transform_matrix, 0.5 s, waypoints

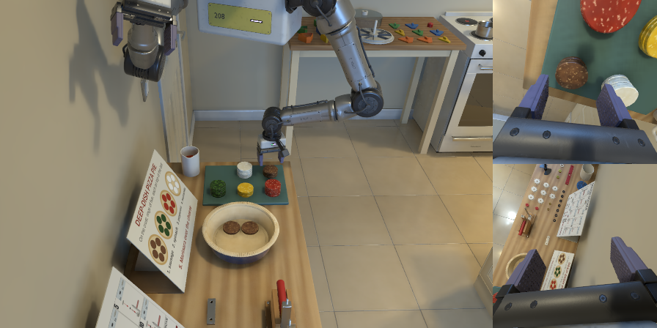R 609 22 727, 64 32 -70, 69 -63 35, 94. L 46 111 88, 0 0 -100, 59 -81 0, 69. Base. Camera 1296 525 1044, -74 -30 -60, -39 92 1
right matrix: 0.336 0.695 0.636 0.609 0.709 -0.631 0.315 0.022 0.620 0.345 -0.705 0.727; gripper: 0.094
left matrix: 0.807 0.591 -0.001 0.046 0.591 -0.807 -0.003 0.111 -0.002 0.002 -1.000 0.088; gripper: 0.069
base: 0.000 0.000 0.000

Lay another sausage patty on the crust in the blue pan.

right matrix: 0.335 0.695 0.636 0.610 0.709 -0.631 0.315 0.023 0.620 0.346 -0.704 0.728
left matrix: 0.808 0.589 -0.002 0.038 0.589 -0.808 -0.004 0.111 -0.004 0.002 -1.000 0.082; gripper: 0.066
